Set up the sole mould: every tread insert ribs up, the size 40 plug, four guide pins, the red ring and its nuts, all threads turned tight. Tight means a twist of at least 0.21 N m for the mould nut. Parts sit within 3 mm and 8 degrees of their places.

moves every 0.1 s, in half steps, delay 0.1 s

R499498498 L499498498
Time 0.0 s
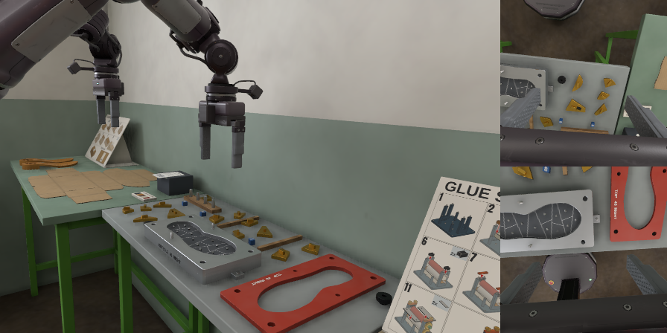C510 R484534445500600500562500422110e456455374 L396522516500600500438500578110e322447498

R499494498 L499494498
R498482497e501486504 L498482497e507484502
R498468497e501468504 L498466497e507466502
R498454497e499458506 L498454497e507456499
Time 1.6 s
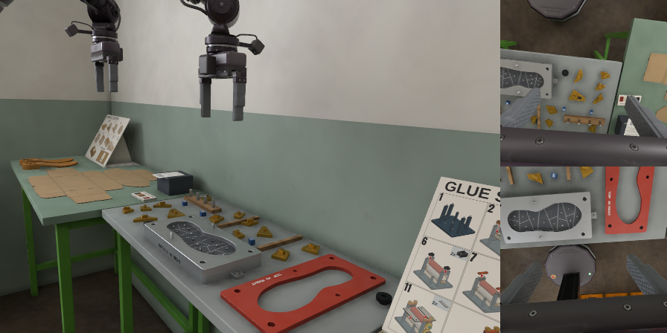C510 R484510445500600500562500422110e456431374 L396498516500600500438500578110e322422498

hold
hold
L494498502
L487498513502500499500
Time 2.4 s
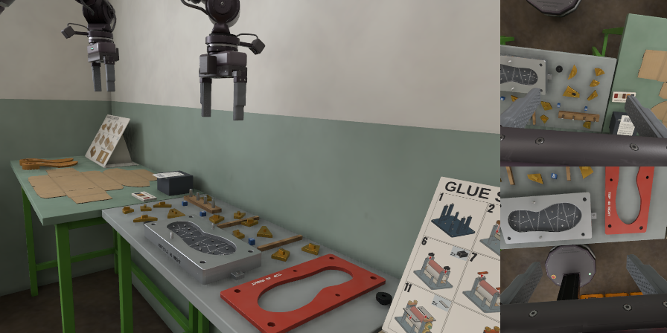C510 R484510445500600500562500422110e456431374 L391498523503600502437500578110e317424499

L437512560505502493500e450518501
L429522559505502493500e445528505
L422534556502504493500e442536507
L420546550502506493500
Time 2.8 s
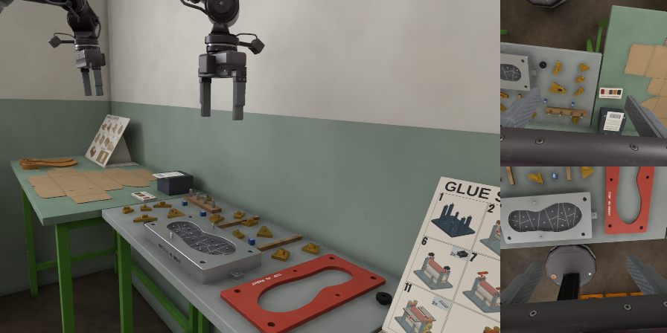C510 R484510445500600500562500422110e456431374 L377502536509600504438502579110e304429499

L423558541501510494500
L430572527499514496500
L440586514496518495500
L454594500496524495500e462574517
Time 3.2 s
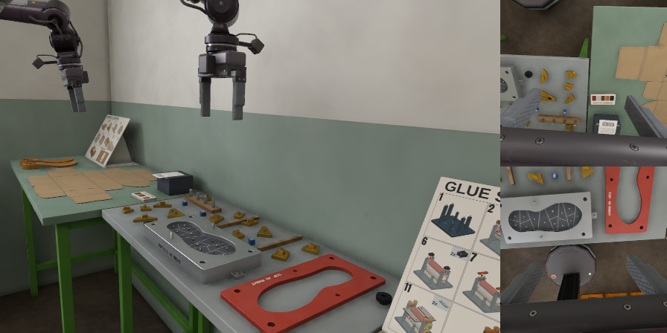C510 R483510445500600500562500422110e456431374 L361517545514599502446506584110e290442501

L467600490498528497500e471582521
L478602482498534501500e483582524
L490602477501540502500e494582525
L499598476502546503500e504584528
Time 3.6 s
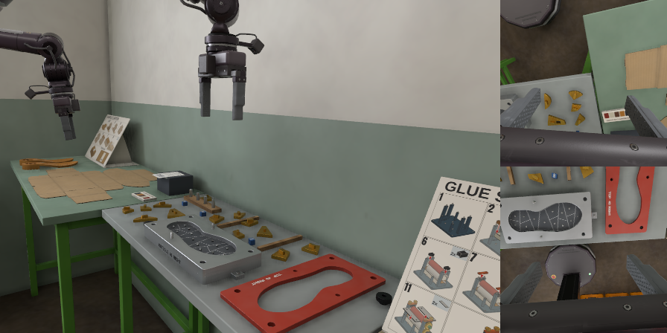C510 R483510445500600500562500422110e456431374 L354540544515599496468509594110e283459505

L508592471505550506500e512578528
L515584468507552505500e522574528
L522574467507552505500
L528562468508552507500
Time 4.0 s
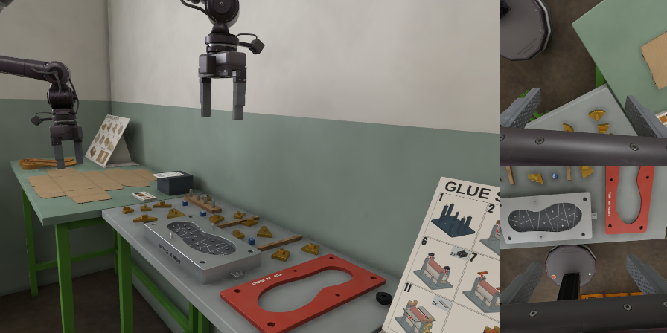C510 R484510445500600500562500422110e456431374 L357560538510599494506506600110e284475510

L525552467508550507500e534552524
L527542473507546505500e533536522
L525534477507540505500
L521524481507534505500
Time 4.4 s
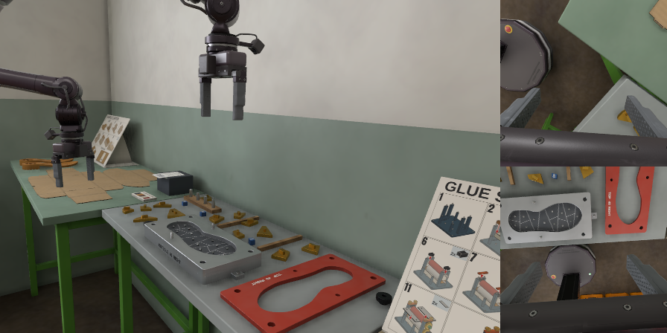C510 R484510445500600500562500422110e456431374 L363572532504600496542502591110e291485515

L515518483507528505500
L511512489505522503500
L507506492501512502500
L502502496500504500500
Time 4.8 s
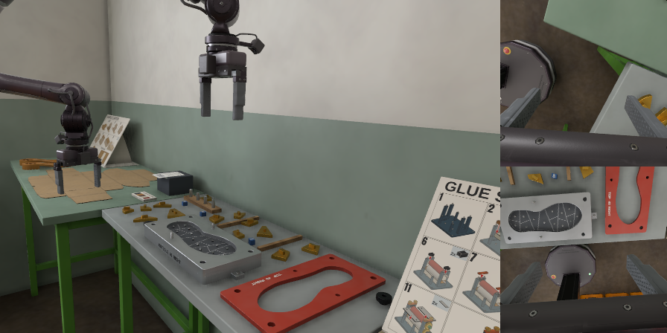C510 R484510445500600500562500422110e456431374 L366575529500600500559500581110e296490517

hold
L499498496
hold
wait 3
L499496496
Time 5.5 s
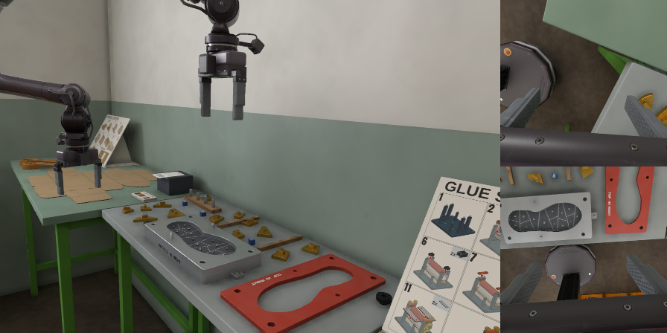C510 R484510445500600500562500422110e456431374 L366576529500600499560500580110e296490517

hold
hold
hold
B503500500
B509499500
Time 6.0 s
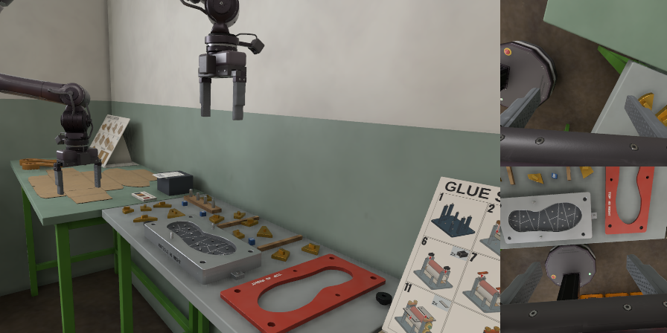C510 R484510445500600500562500422110e456431374 L366575529500600499560500580110e296490517

B517497499
L504500499 B525495499
B532495499
B537494499
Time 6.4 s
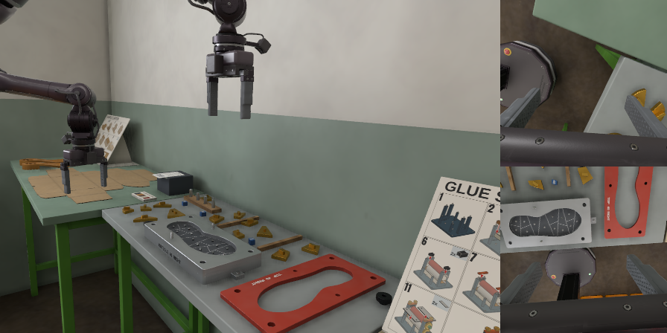C510 R489510448500600500562500421110e462431378 L372575532500600500560500580110e303491521

B541493499
B544492499
B546493498
B546493498
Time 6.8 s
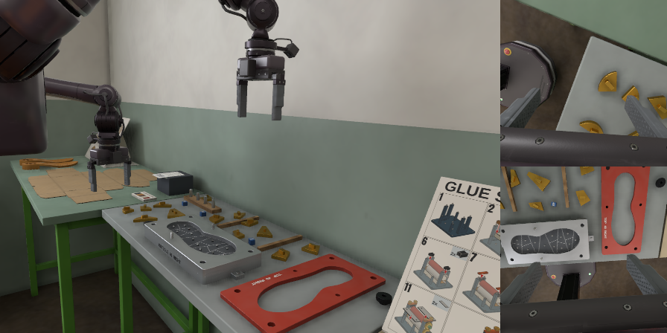C510 R506510456500600500562500421110e478431386 L389576541500600499560500580110e319490529

B545493499
B543493499
B539493499
B533494499
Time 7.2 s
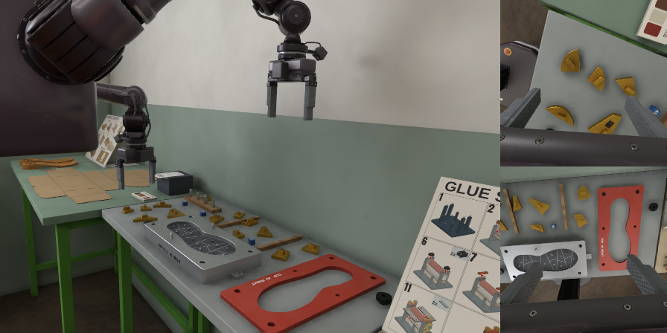C510 R524510466500600500561500421110e495431395 L408576551500600499561500580110e337490540

B527496499
B520497499
B512498500
hold
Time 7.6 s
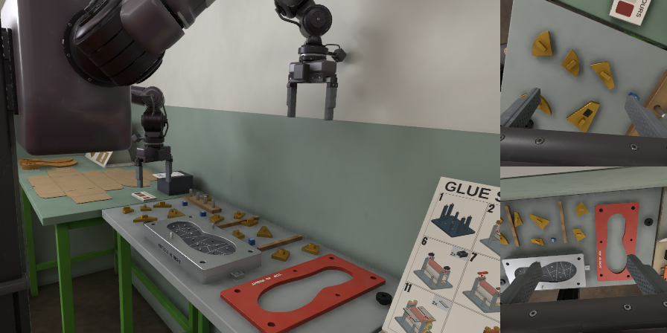C510 R535510471500600500561500421110e506431400 L419575557500600499561500579110e348490546

hold
hold
hold
hold
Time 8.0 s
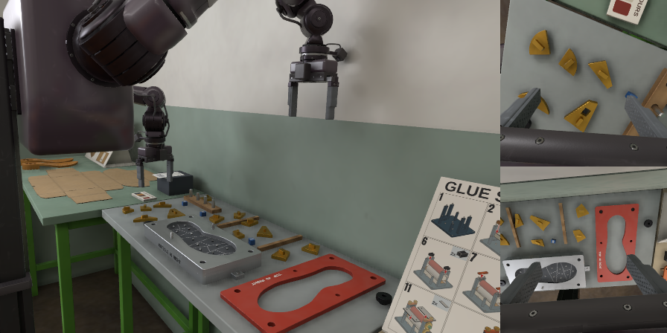C510 R535509471500600500561500421110e507431401 L419575557500600500561500579110e349490546

hold
hold
hold
hold
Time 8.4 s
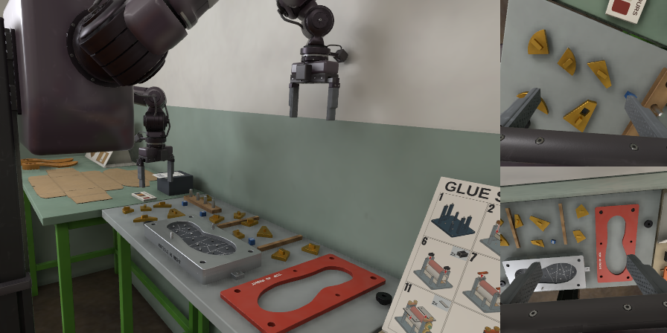C510 R536510472500600500561500421110e507431401 L420576557500600499561500579110e349490546

hold
R498518497500494500500 L496502495500508500500
R496540498500486500500 L494508492500516500460
R490560497500474500500 L487512487500530500460
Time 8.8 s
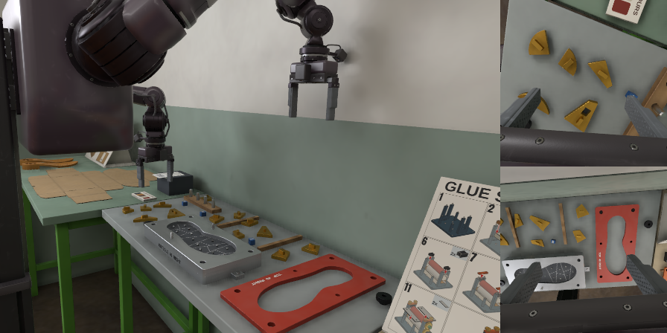C510 R536511472500600500563500422110e508432401 L419576557500600499563500578110e349490546

R483572498500462500460 L481514482502546499460
R478584497500450500460 L473516475502560499500
R475594497503440500460e529546508 L469516474501566502500
R474604500503438500500e537562509 L473516475501562502460
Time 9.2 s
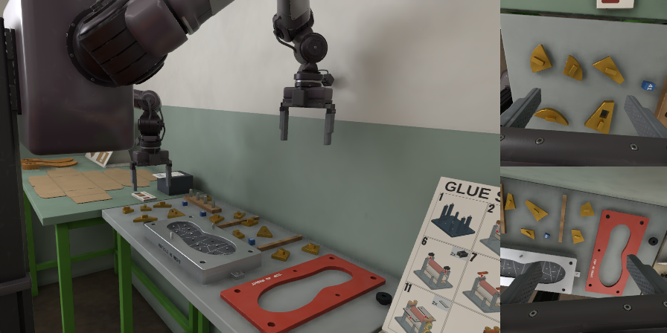C510 R533527472500600499582499443110e512437402 L416579554500600500585500553102e346488545

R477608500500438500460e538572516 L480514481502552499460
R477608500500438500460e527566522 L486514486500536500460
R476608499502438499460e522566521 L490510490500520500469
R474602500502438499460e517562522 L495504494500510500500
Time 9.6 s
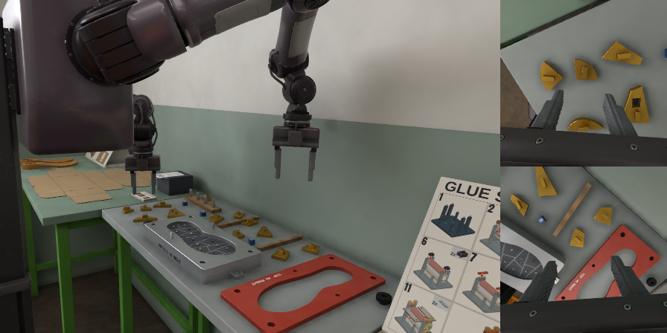C510 R527551472500600499599500487070e519451404 L411583550500600500599500516044e343486543

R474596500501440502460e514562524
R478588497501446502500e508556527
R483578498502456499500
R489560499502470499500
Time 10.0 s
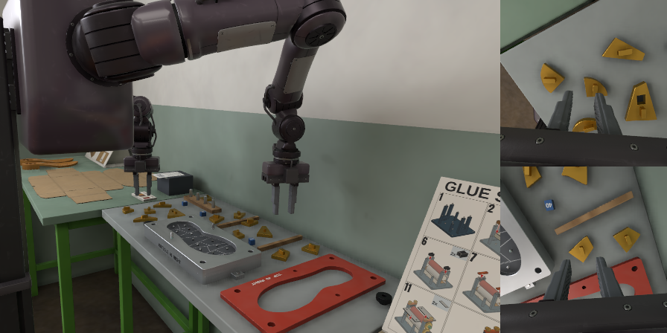C510 R522573473499600500595501532030e522464409 L410584549500600500599500512028e343485543

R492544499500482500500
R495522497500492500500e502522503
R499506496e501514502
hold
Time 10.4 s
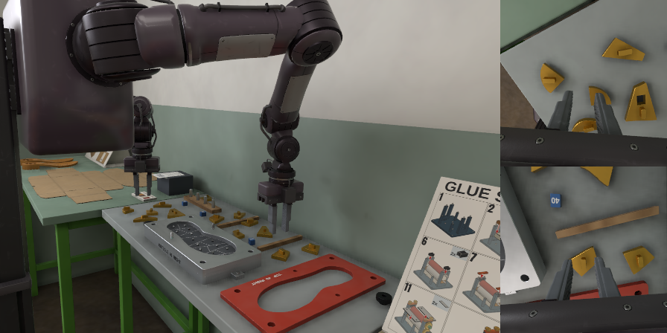C510 R520584473500600500588500547028e522471412 L410584549500600500599500512028e343486543

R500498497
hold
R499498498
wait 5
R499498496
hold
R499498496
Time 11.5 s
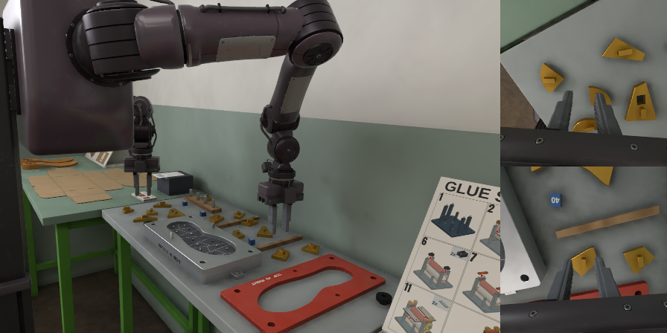C510 R520584473500600500588500547028e523471412 L410584549500600500599500512028e343486543

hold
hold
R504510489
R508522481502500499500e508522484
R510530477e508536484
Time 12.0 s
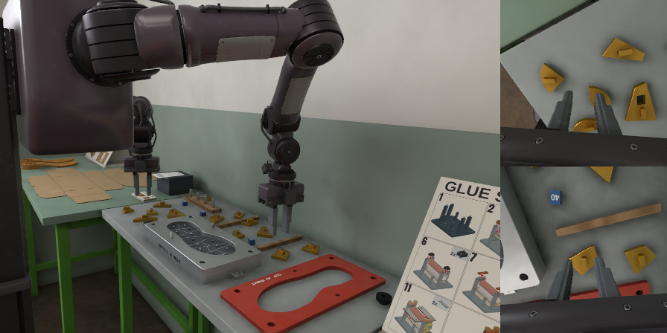C510 R521585472500600500588500547028e523471411 L410584549500600500599500512028e343486543

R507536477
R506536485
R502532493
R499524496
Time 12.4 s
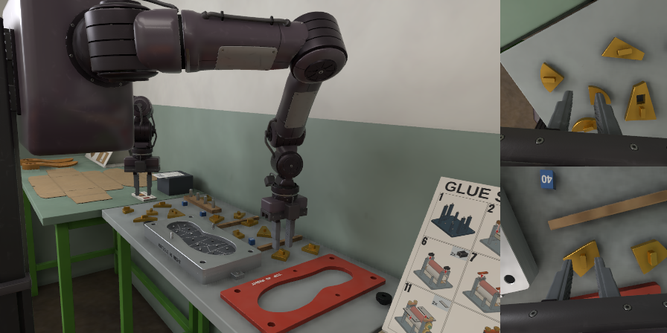C510 R522593468500600500588500547028e524477408 L410584549500600500599500512028e343486543

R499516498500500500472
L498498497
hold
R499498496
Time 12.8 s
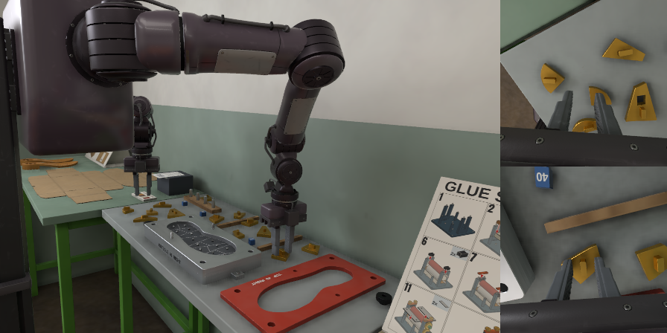C510 R522596468500600500588500547028e524480410 L410584549500600500599500512028e343485543

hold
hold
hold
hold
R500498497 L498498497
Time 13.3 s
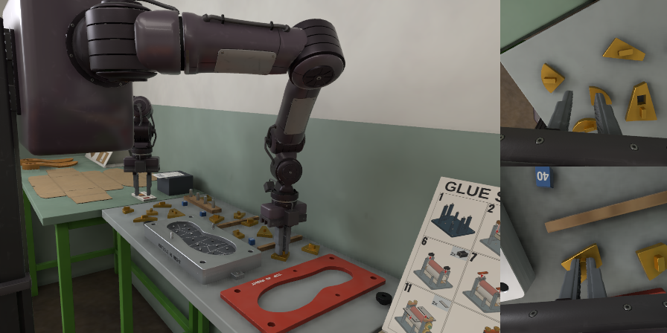C510 R522596468500600500588500547007e524480409 L410584549500600500599500512028e343485543

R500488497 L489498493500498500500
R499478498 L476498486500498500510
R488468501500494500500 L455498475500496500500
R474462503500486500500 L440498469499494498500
